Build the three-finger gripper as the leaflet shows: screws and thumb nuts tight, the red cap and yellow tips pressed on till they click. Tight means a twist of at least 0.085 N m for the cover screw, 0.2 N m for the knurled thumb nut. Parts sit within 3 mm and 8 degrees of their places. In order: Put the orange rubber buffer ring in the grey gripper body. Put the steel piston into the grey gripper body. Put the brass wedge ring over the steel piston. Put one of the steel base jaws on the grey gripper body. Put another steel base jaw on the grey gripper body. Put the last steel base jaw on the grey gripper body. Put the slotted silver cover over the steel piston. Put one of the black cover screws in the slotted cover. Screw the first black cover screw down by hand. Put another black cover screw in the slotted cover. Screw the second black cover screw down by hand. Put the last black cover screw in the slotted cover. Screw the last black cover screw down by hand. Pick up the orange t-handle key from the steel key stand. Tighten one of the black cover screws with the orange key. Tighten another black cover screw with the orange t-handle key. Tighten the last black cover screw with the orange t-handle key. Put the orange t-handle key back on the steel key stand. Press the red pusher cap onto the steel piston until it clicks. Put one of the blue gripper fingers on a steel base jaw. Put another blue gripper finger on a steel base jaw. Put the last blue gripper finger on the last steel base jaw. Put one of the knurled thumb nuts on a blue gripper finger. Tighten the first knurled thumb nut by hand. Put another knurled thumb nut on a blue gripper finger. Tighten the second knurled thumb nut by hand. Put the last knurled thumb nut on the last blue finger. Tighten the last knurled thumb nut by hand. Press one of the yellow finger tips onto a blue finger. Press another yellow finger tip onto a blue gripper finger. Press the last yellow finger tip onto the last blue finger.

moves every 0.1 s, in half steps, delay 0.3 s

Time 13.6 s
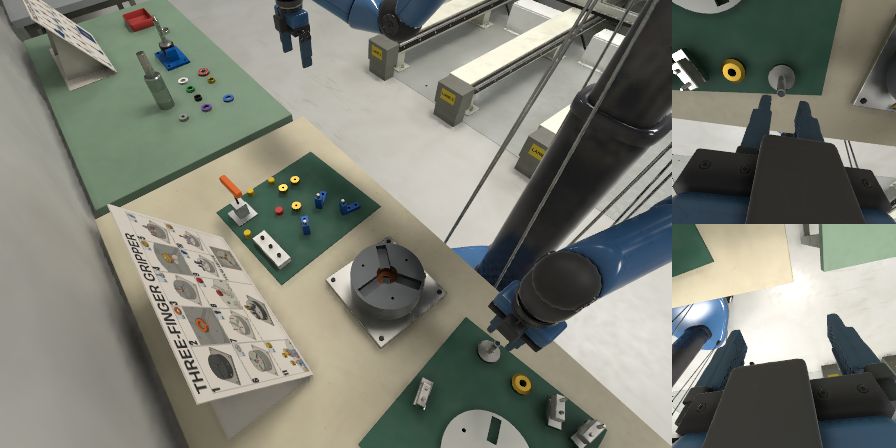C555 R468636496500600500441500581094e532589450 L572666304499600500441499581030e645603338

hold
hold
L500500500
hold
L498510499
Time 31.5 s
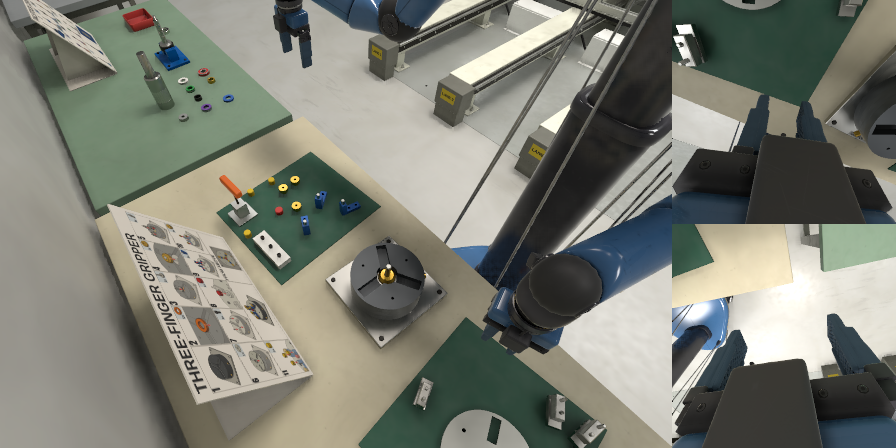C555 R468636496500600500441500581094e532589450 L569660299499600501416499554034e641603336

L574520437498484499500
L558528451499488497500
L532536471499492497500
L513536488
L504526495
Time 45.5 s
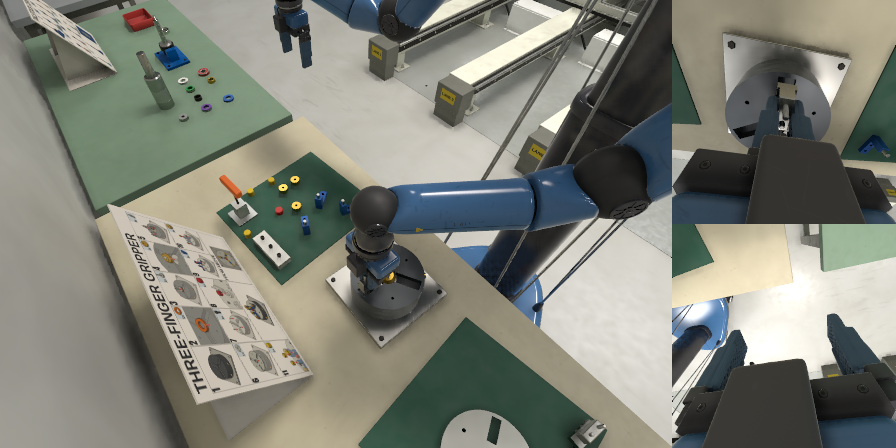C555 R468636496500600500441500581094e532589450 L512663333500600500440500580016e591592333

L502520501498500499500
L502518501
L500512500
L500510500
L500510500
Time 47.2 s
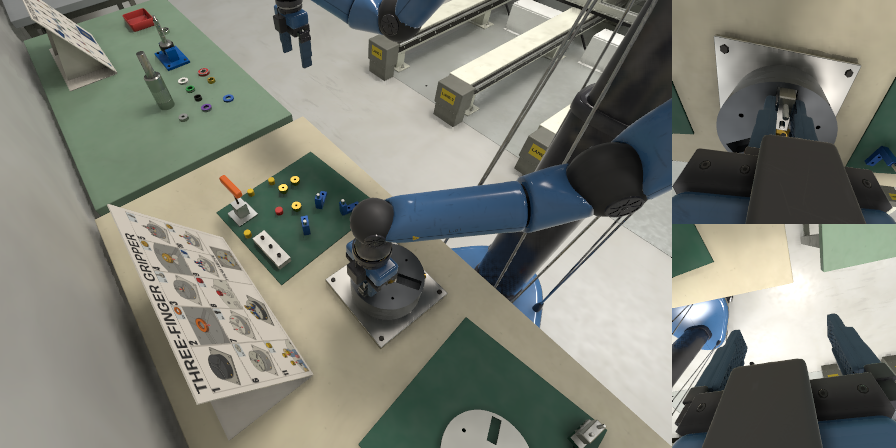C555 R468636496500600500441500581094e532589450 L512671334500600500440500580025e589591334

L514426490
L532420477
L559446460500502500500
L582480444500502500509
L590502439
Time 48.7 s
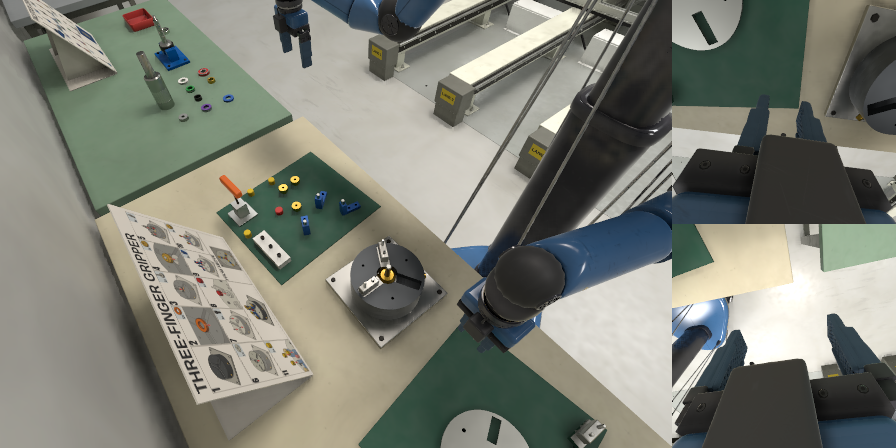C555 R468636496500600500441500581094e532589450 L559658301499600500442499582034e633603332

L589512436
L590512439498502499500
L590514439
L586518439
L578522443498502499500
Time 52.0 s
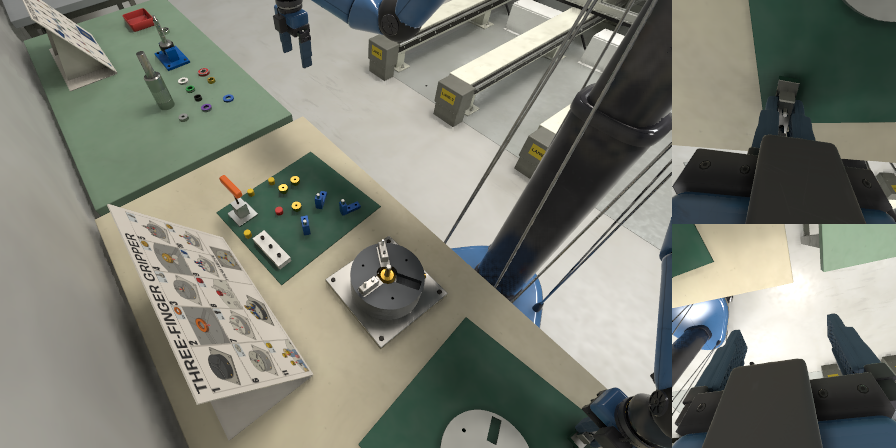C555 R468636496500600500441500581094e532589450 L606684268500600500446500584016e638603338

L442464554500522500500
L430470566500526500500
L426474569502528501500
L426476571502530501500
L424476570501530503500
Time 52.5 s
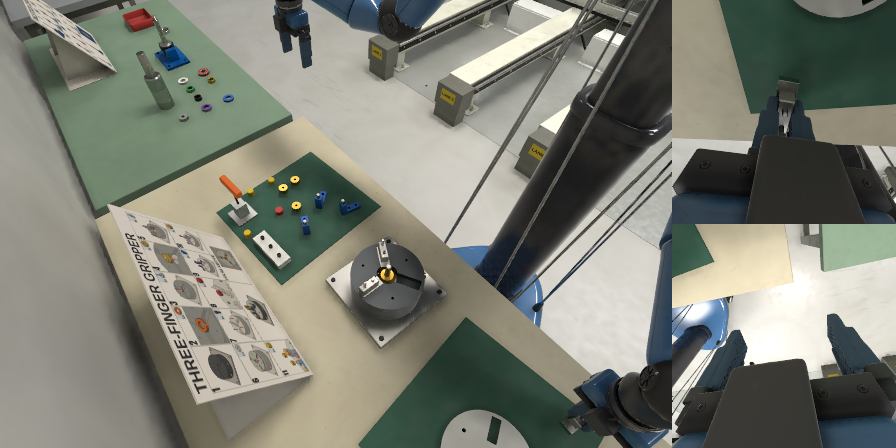C555 R468636496500600500441500581094e532589450 L597675277501600500457501590016e642603342

L424476570501530503500
L424476570502530501500
L424476570502530501500
L423474572502528501500
L423474572502528501500
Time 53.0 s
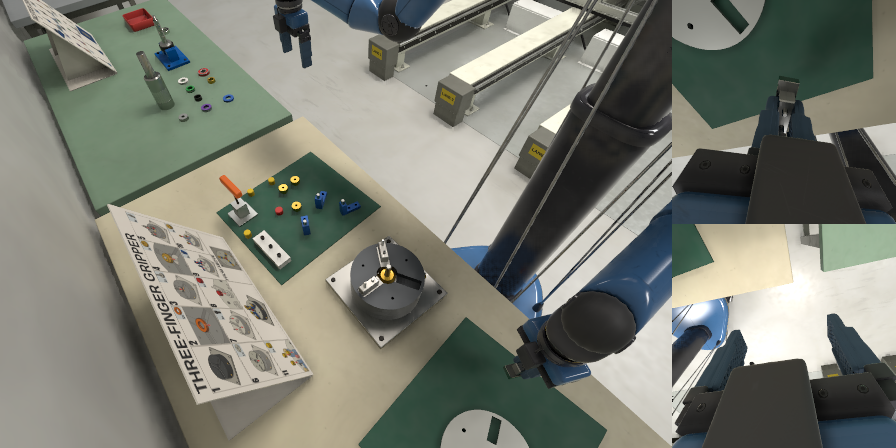C555 R468636496500600500441500581094e532589450 L578669294500600500481501598016e644603339

L422476570502530501500
L422476570500530500500
L424474570500530500500
L424474570501530503500
L426478569502528501500
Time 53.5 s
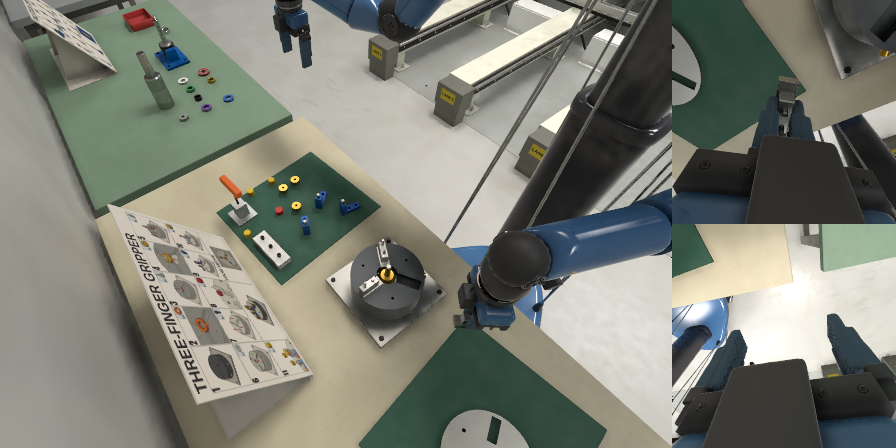C555 R468636496500600500441500581094e532589450 L557663314501600500509500600016e634604333

L436492560502524501500
L450508546502518501500
L474518525502510501500
L491520507
L500514500499500502500
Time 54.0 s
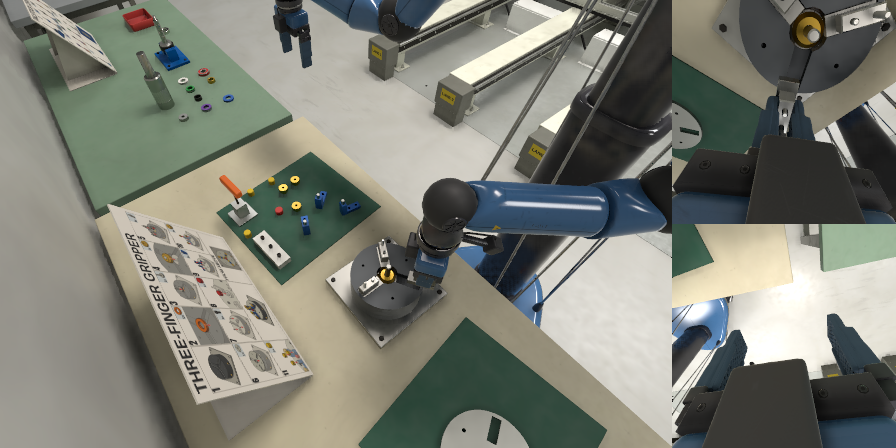C555 R468636496500600500441500581094e532589450 L537658333501600500535500594016e617602333

L501506498
L502504501
hold
hold
hold
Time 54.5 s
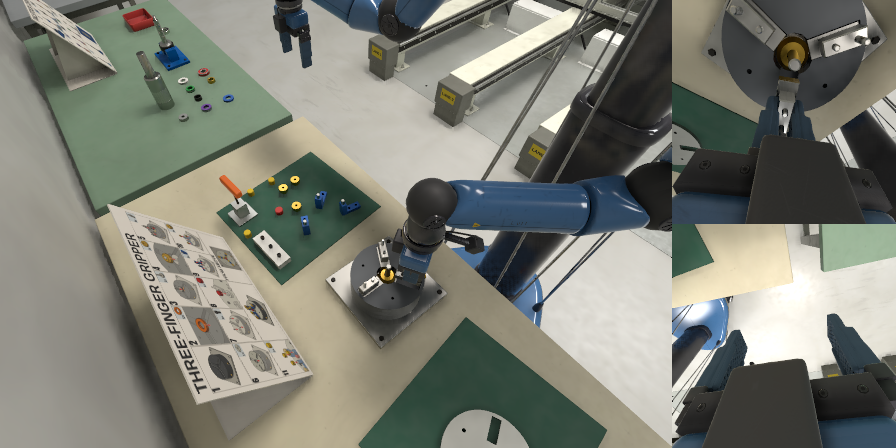C555 R468636496500600500441500581094e532589450 L533663336500600500539500592016e613601334

L501498498
hold
hold
hold
L501510503
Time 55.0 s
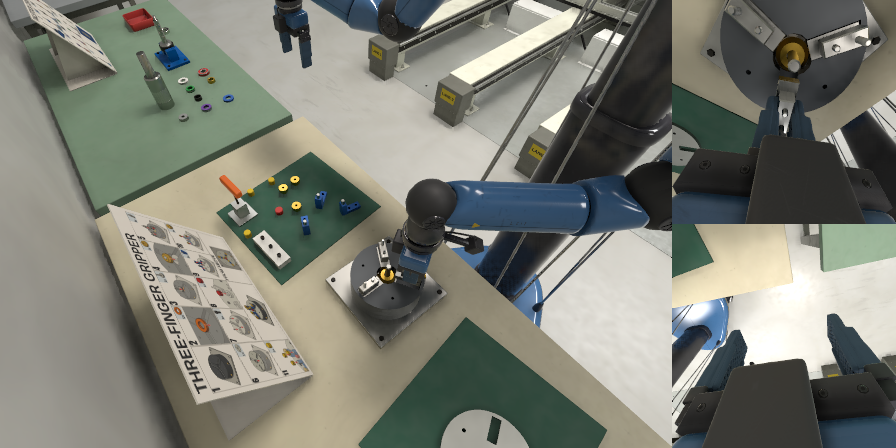C555 R468636496500600500441500581094e532589450 L533663336500600500539500592016e613601334

L501522503500502500500
L502520501
L502512501
L502510501
L502510501
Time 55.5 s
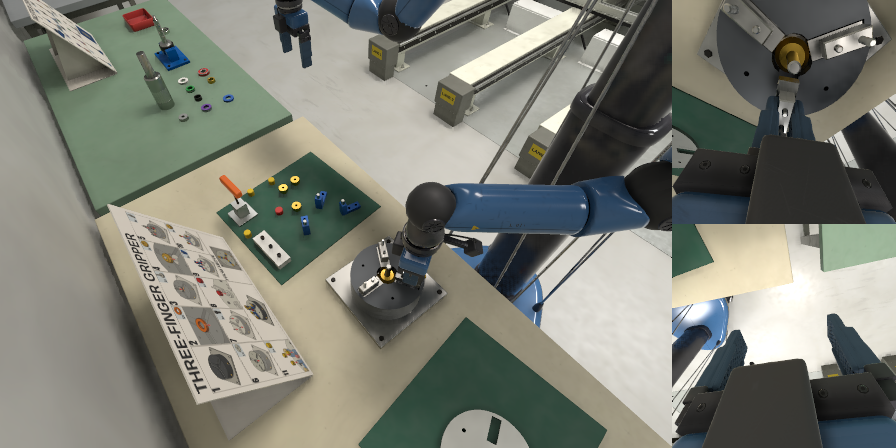C555 R468636496500600500441500581094e532589450 L534666336500600500539500592016e613601334

L500512500
L500512500
L500508500
hold
hold
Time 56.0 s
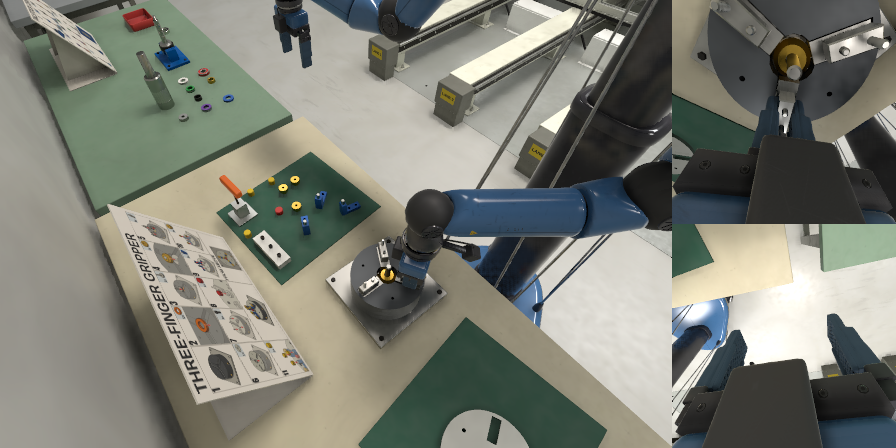C555 R468636496500600500441500581094e532589450 L534670336500600500540500592016e613601334

hold
L502500501500500500514
L502500501500500500509
hold
hold
L500488500
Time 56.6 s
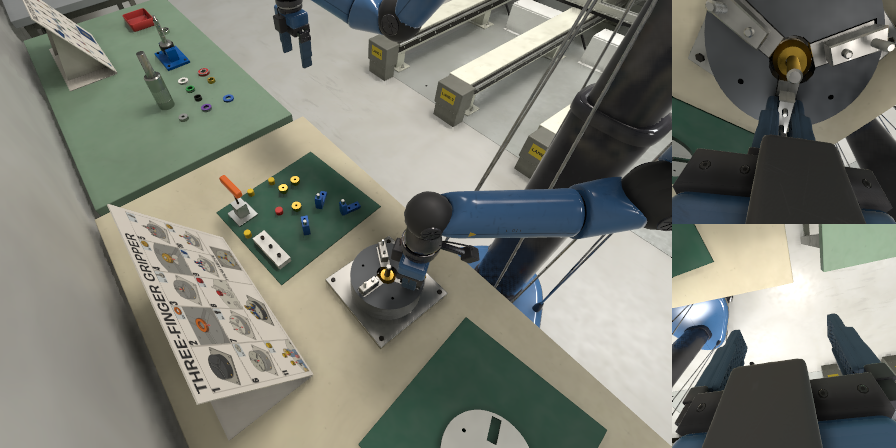C555 R468636496500600500441500581094e532589450 L534671336500600500540500592016e613601334

L500464500
L503442491
L508426473
L516440448501502498521
L528476423
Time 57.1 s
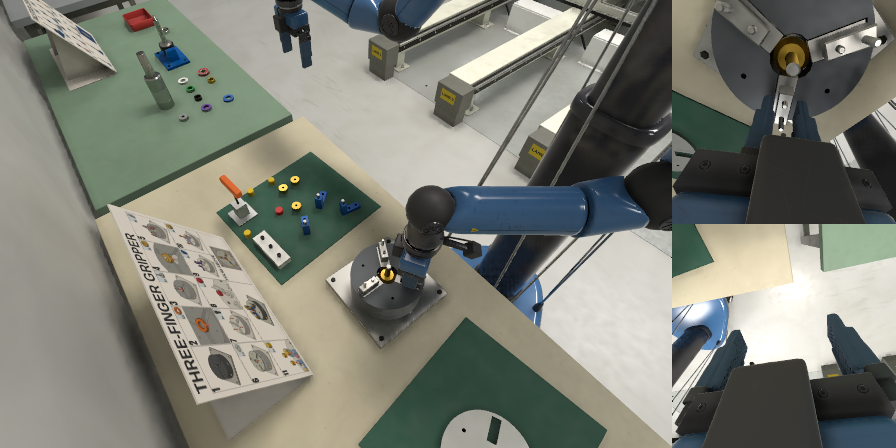C555 R468636496500600500441500581094e532589450 L534666336500600500540500592025e613601334

L533506408
L533520403500502500500
L533524403
L533524403
L533524403498502499500
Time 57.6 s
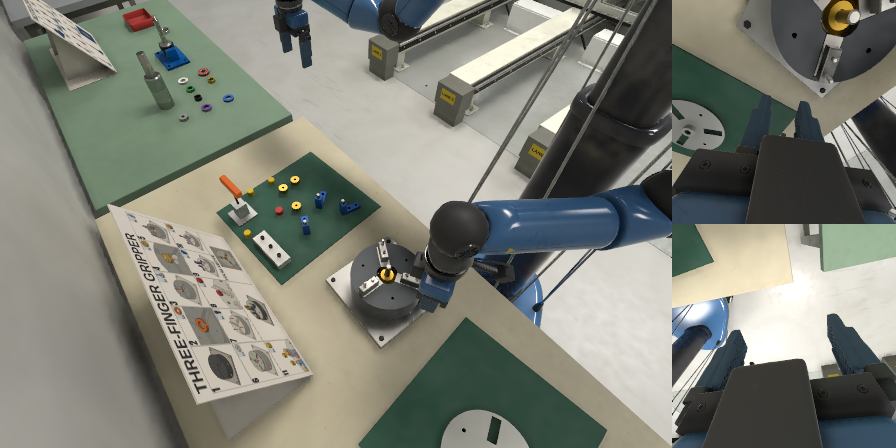C555 R468636496500600500441500581094e532589450 L540657317500600500541499591037e618602331

L533524403
L531524403497502501500
L531524403
L533526403500502500500
L532526405
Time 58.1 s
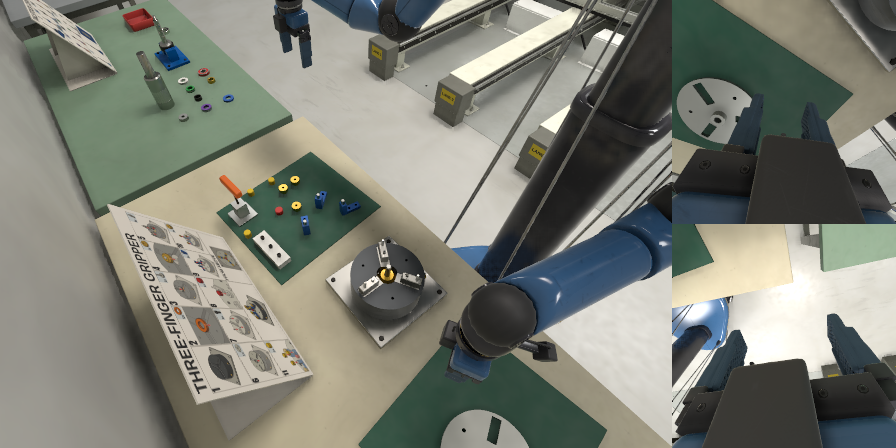C555 R468636496500600500441500581094e532589450 L550665288500600500542500591046e620602325

L529526406498502499500
L527528412
L522534433497502501500
L513538464
L505532487
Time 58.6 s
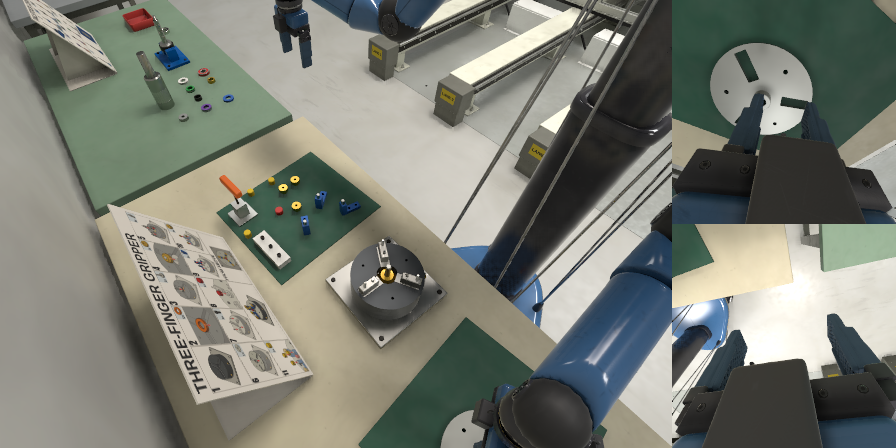C555 R468636496500600500441500581094e532589450 L558672262500600501544499590046e616600315

L501522498
L500512500
hold
hold
L500518500
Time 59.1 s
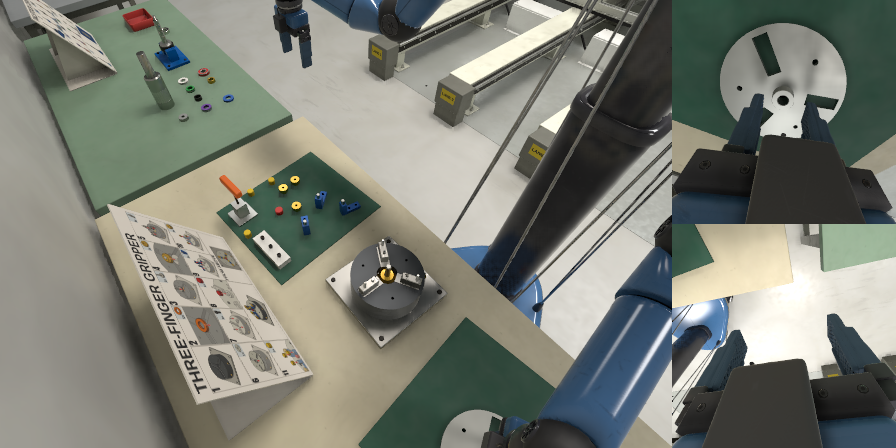C555 R468636496500600500441500581094e532589450 L560680258500600500544500590046e614598312

L498534499501500498500
L498528499
L500514500
L501506498
hold
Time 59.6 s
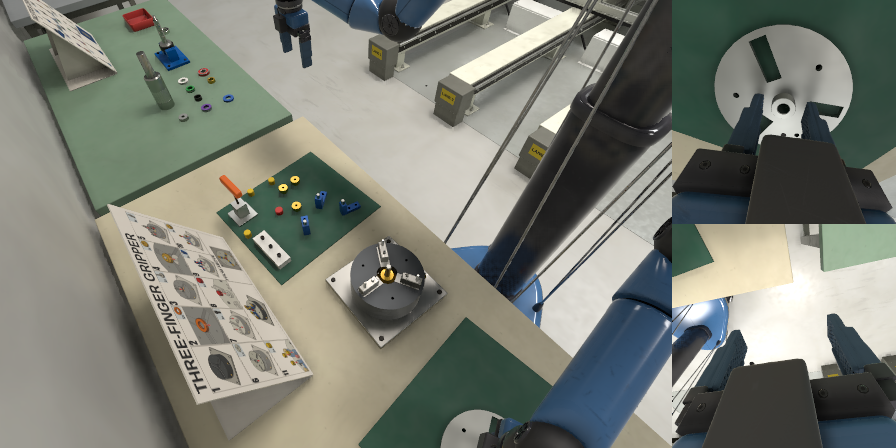C555 R468636496500600500441500581094e532589450 L560685257501600500544500590046e613598310

L502502501
L499500502500500500472
L500500500
hold
hold
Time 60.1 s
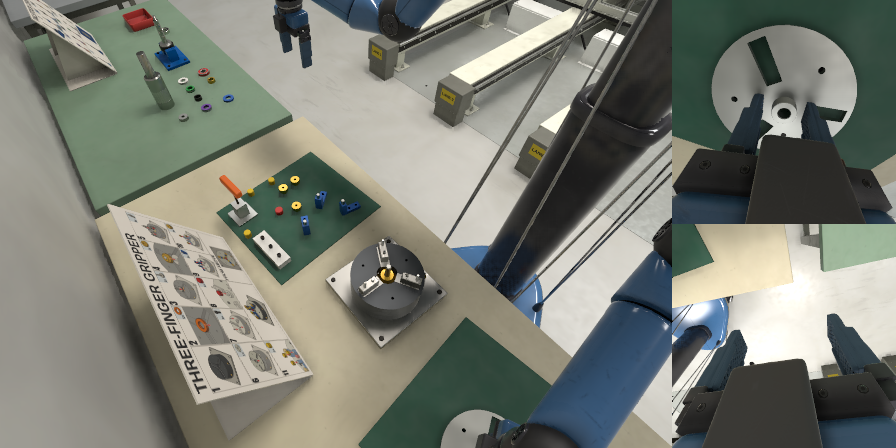C555 R468636496500600500441500581094e532589450 L560686257501600500544500590046e612597310

hold
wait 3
L498478506
L493456513500498500500
L482450538499492502500
L471452568500486500500
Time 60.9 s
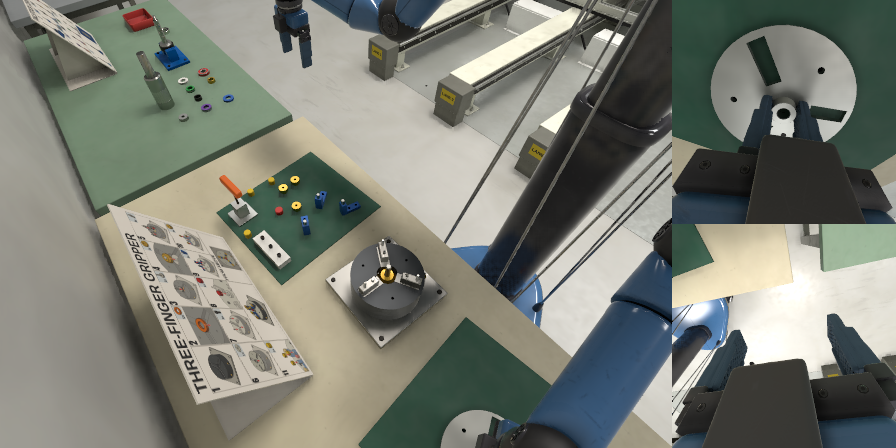C555 R468636496500600500441500581094e532589450 L560686257501600500544500590028e612597309

L463454585500484500500
L459456590500482500500
L459460591500482500500
L459460590502482501500
L459460590502482501500
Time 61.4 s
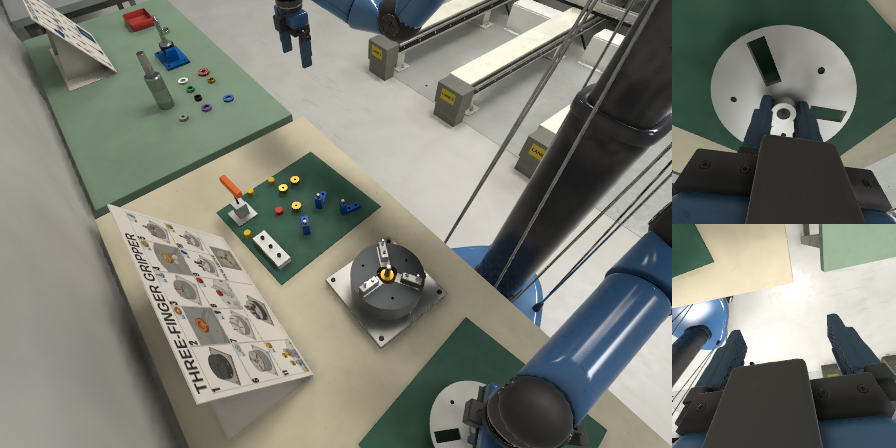C555 R468636496500600500441500581094e532589450 L553673273500600500534500594028e617601321

L459460590502482501500
L459460590500482500500
L457460591500482500500
L457460591502482501500
L459458591502482501500
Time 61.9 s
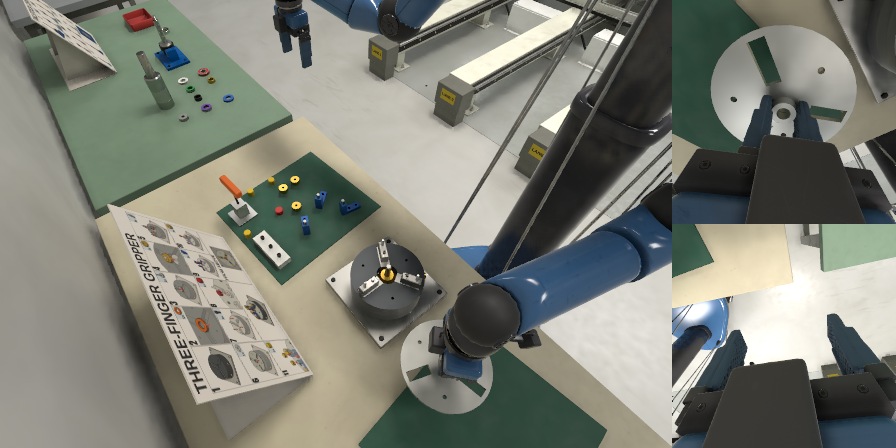C555 R468636496500600500441500581094e532589450 L543663296500600500519500598028e617601326

L459458591500482500500
L457460591500482500500
L458466589501482503500
L461476586502484501500
L470508566500488500500
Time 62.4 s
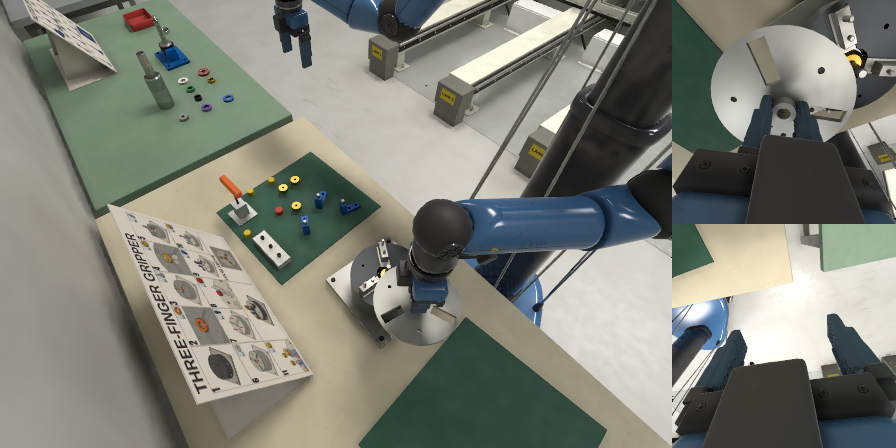C555 R468636496500600500441500581094e532589450 L531653321500600499502501600028e611600331

L479538541500492500500
L491540520
L498526506
L501516498
L501508498
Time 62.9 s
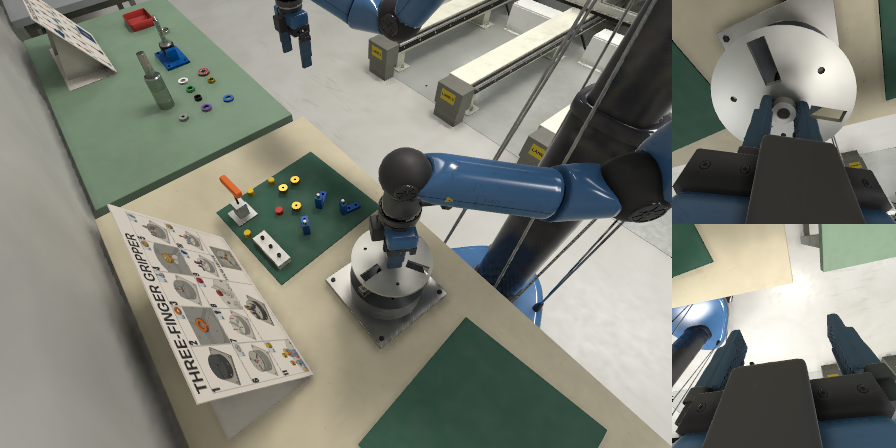C555 R468636496500600500441500581094e532589450 L522652340500600499488501599028e602597336

hold
L500500500
hold
hold
hold
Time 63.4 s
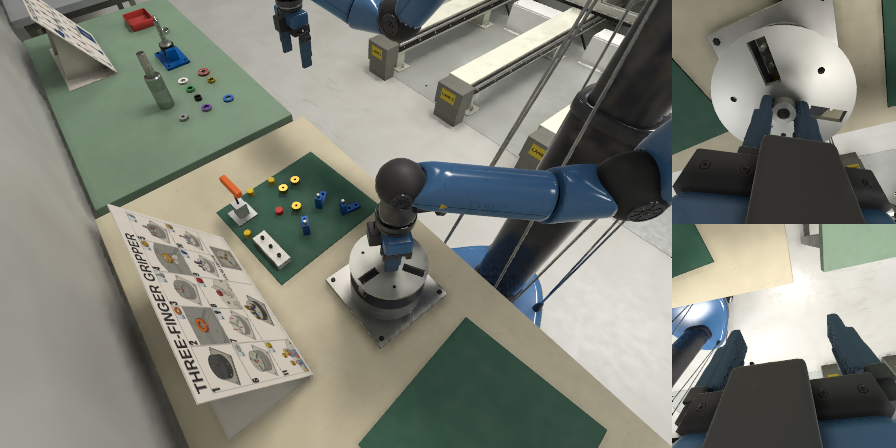C555 R468636496500600500441500581094e532589450 L522657341500600500488500599028e602597336

L503506499502498501500
L504514499
L504514499
L502510501
L499510502
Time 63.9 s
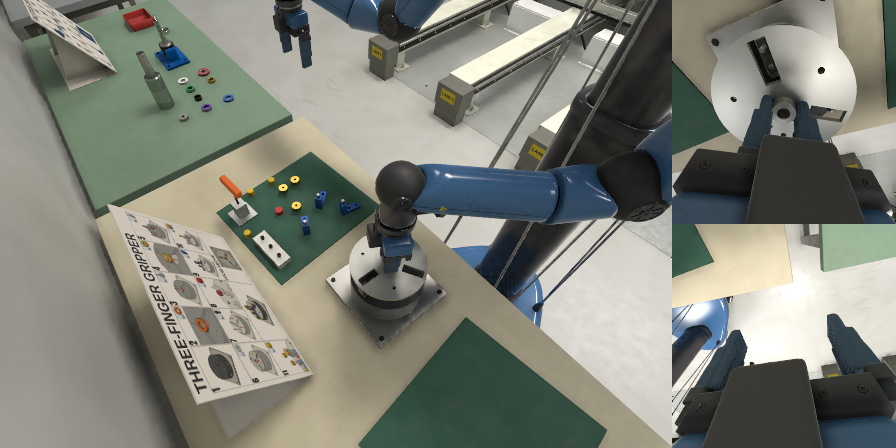C555 R468636496500600500441500581094e532589450 L522659341500600500487500599028e602597336

L499514502
L500516500
L500516500
L503516499
L500516500
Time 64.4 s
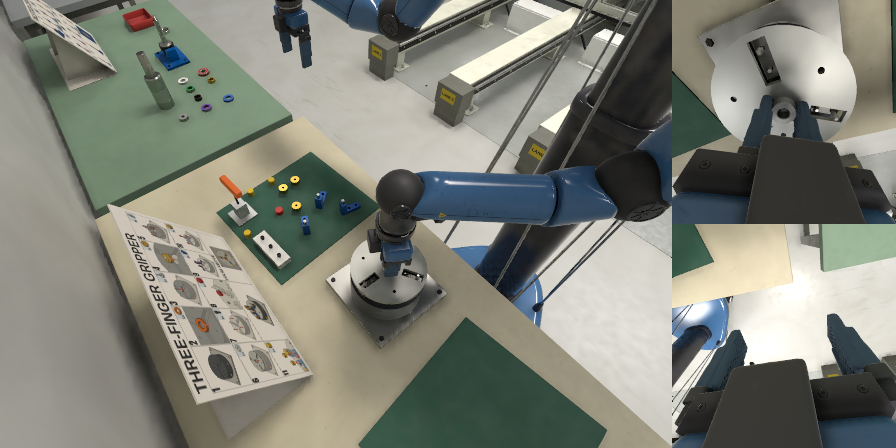C555 R468636496500600500441500581094e532589450 L522663341500600500487500599028e602597336

L500516500
L500512500
L502506501
hold
hold
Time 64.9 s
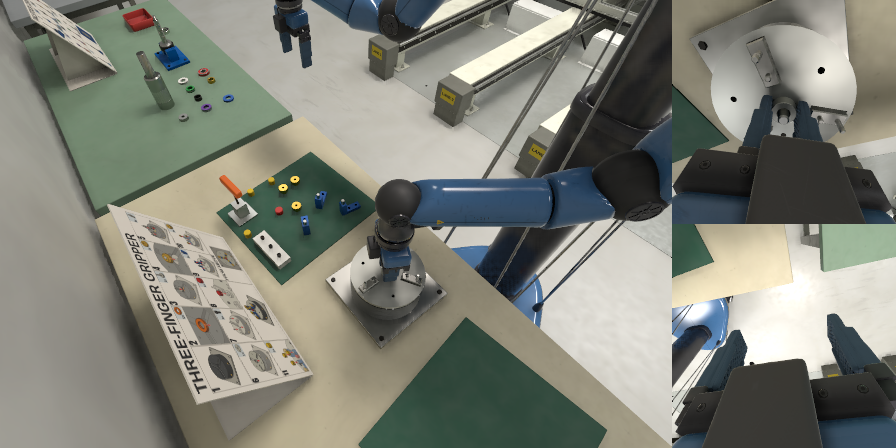C555 R468636496500600500441500581094e532589450 L522668341500600500488500599028e601597336

hold
L500500500500500500514
L500500500500500500507
hold
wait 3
L503486499
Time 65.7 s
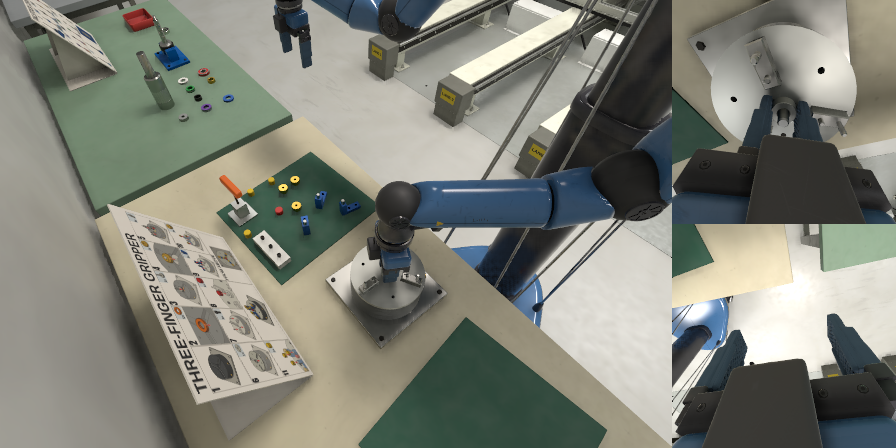C555 R468636496500600500441500581094e532589450 L522669341500600500488500599028e601597336

L503466499
L510450484
L524446458
L536452434
L547464417
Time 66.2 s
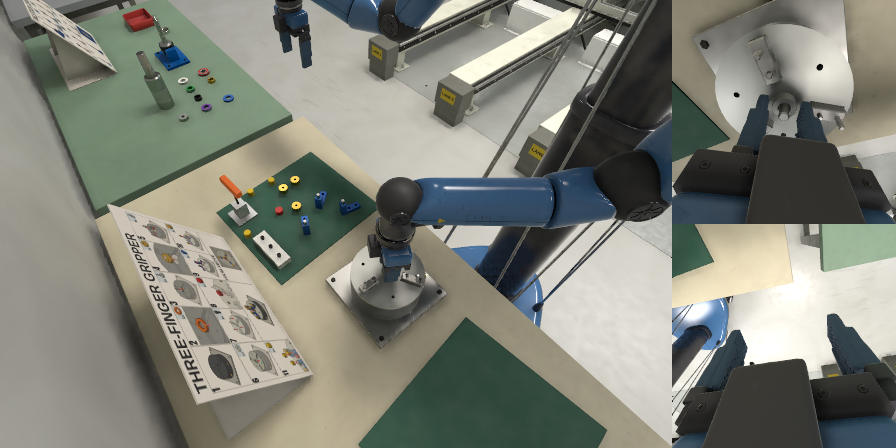C555 R468636496500600500441500581094e532589450 L523664341500600500488500599035e603597335

L551472410
L552476408
L550476408
L550476408
L552476408
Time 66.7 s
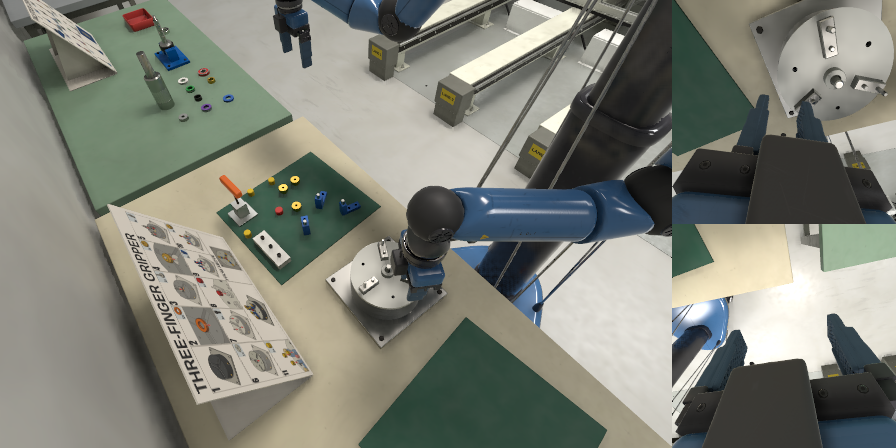C555 R468636496500600500441500581094e532589450 L532654323499600501488499599035e612600331

L552474408
L552474408
L552476408
L553476406
L551474406
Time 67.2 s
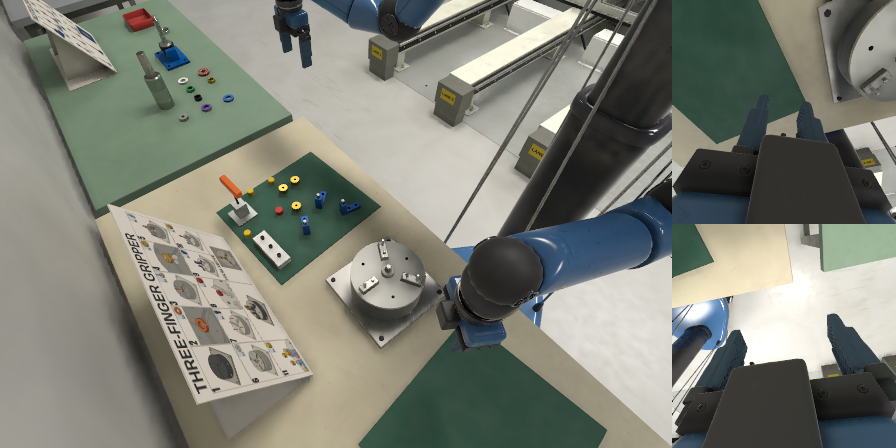C555 R468636496500600500441500581094e532589450 L546647298499600501488499599035e620602327

L550474408
L550474408
L551474406
L553476406
L552474408
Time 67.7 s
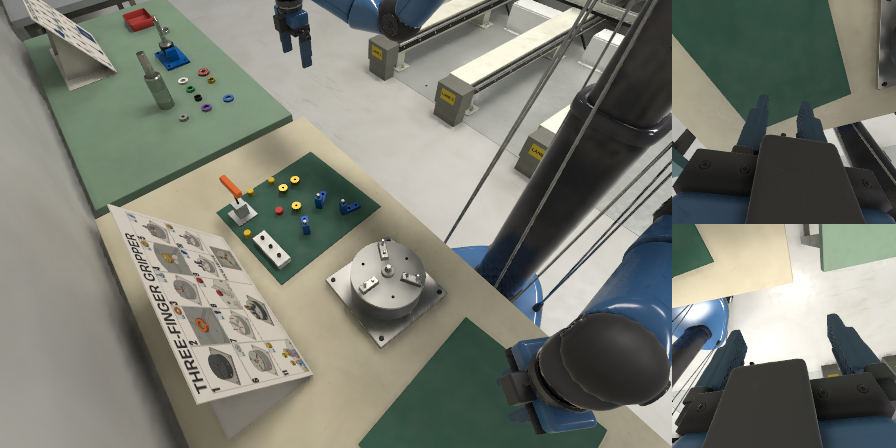C555 R468636496500600500441500581094e532589450 L560640273499600501488499599035e621601321

L550474408
L550476408498500499500
L549478411
L541492428
L527518454
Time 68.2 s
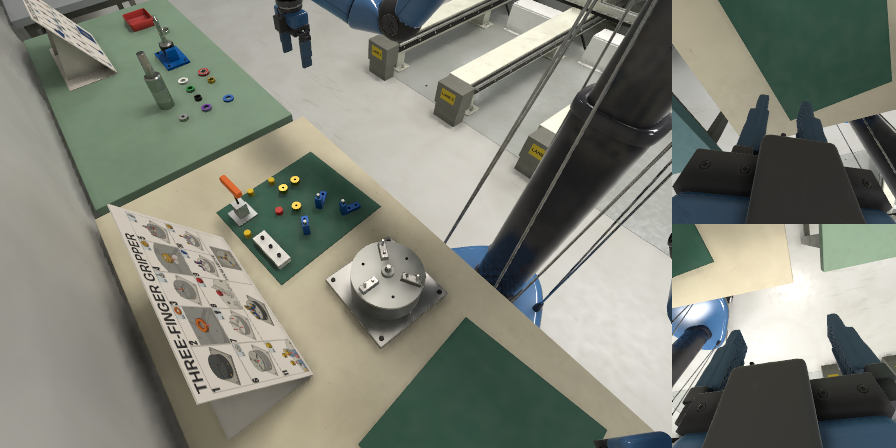C555 R468636496500600500441500581094e532589450 L574633247500600501488499599035e619598309

L514526479
L505514493
hold
hold
hold
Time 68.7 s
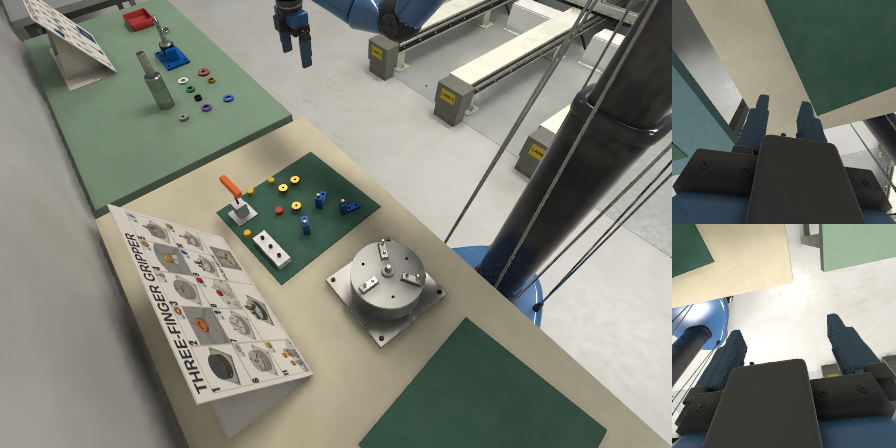C555 R468636496500600500441500581094e532589450 L584634231500600501488499599035e619595300

hold
hold
B500495501
B500487504
B501478507
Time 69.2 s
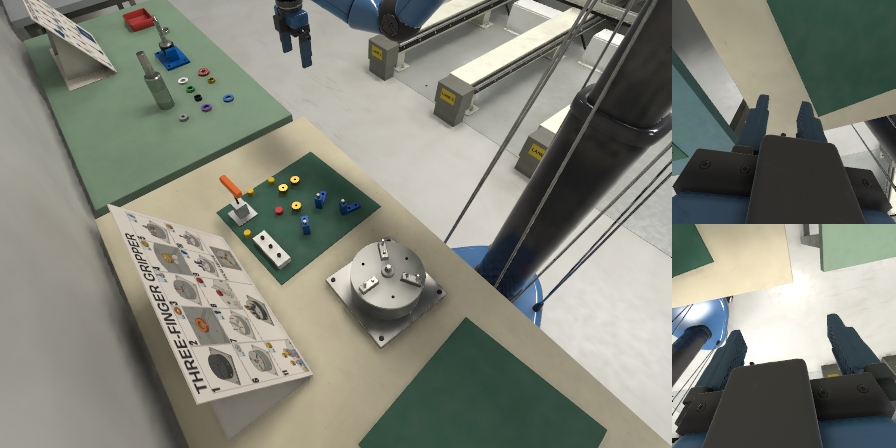C555 R468636496500600500441500581094e532589450 L584634231500600500488500599035e619595300

B501470509
B501463511
B501457513
B501452515
B501450516
